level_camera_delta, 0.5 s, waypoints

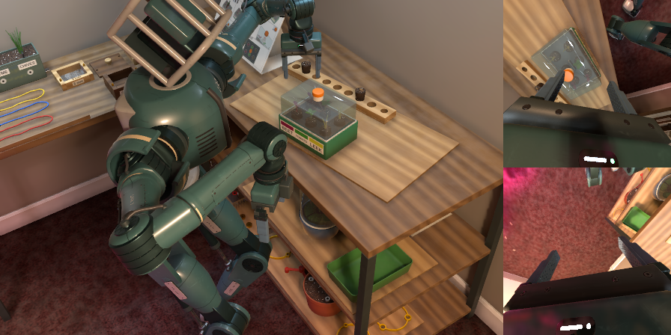R -21 890 823, 0 100 0, 31 0 95, 110. L 79 908 1395, 1 100 1, -100 1 6, 80. Base. Camera 1191, -5 67 74, 100 7 0

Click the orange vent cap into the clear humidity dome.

done
